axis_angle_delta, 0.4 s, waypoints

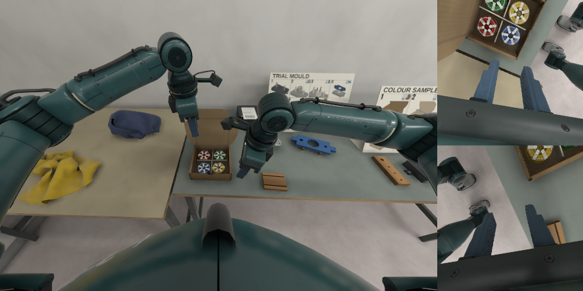R 369 -71 173, 8 18 -98, 97 -24 3, 41. L 464 74 247, 5 -7 -100, -98 -17 -4, 30. Base. Head 0 46. Camera 110 0 537, 70 0 -72, 0 -100 0

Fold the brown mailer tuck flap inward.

right position: -5.0 -3.6 2.3; rotation: -0.21 0.12 0.97 12.5; gripper: 3.3
left position: 5.3 -0.5 3.0; rotation: 0.34 0.14 -0.93 11.5; gripper: 2.6
base: 0.0 0.0 0.0
